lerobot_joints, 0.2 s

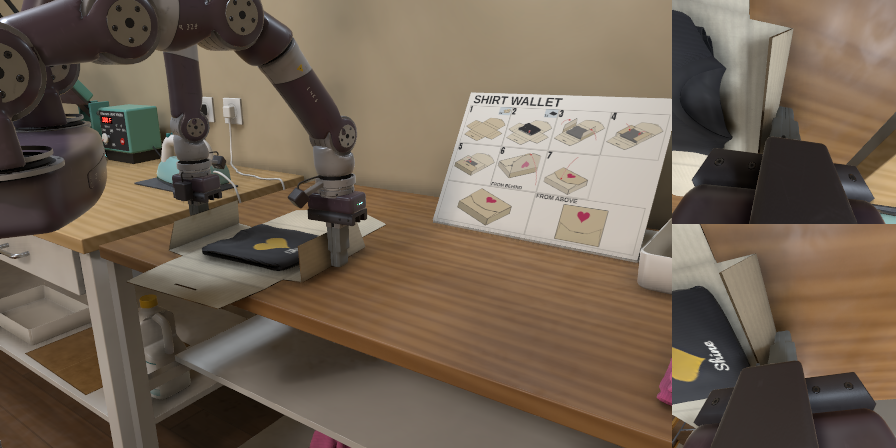R joints -26 73 2 67 0 38 -12, 521 34 16, 1 0 -100, 62 -78 1, 0. L joints 26 24 58 97 -10 1 -157, 300 308 16, 0 0 -100, -62 78 0, 0. Torso joints 754. Base. Camera 235 -951 397, 26 92 -29, 96 -29 -4
{"right_j1.pos": -25.9, "right_j2.pos": 72.9, "right_j3.pos": 1.9, "right_j4.pos": 66.8, "right_j5.pos": -0.4, "right_j6.pos": 38.0, "right_j7.pos": -12.4, "right_grip.pos": 0, "left_j1.pos": 26.3, "left_j2.pos": 24.2, "left_j3.pos": 57.5, "left_j4.pos": 97.5, "left_j5.pos": -10.3, "left_j6.pos": 0.7, "left_j7.pos": -157.4, "left_grip.pos": 0, "t1.pos": 753.7, "forward.pos": 0.0, "left.pos": 0.0, "turn_left.pos": 0.0}

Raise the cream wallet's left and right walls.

{"right_j1.pos": -26.2, "right_j2.pos": 71.4, "right_j3.pos": 2.1, "right_j4.pos": 68.0, "right_j5.pos": 0.1, "right_j6.pos": 38.4, "right_j7.pos": -12.6, "right_grip.pos": 0, "left_j1.pos": 25.7, "left_j2.pos": 25.5, "left_j3.pos": 52.3, "left_j4.pos": 102.2, "left_j5.pos": -10.0, "left_j6.pos": -0.4, "left_j7.pos": -157.0, "left_grip.pos": 5, "t1.pos": 753.8, "forward.pos": 0.0, "left.pos": 0.0, "turn_left.pos": 0.0}
